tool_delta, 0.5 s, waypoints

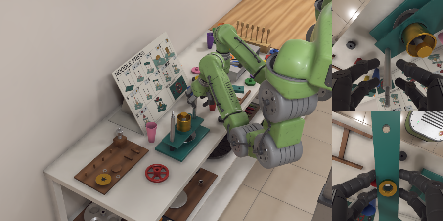R 241 1066 1526, 0 100 0, -15 0 -99, 30, tips 18 -23 146, 18 23 146, -18 23 146, -18 -23 146. L 140 1036 1382, -11 92 38, -96 0 -28, 26, tips 18 21 146, 18 -21 146, -18 -21 146, -18 21 147. Base. Camera 1216, 1 62 79, 100 -1 0

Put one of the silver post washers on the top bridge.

R500501499500500500486t500521492i500471487m500471487r500529487 L628608430479500452501t500500500i500500500m500500500r500500500 B500500500
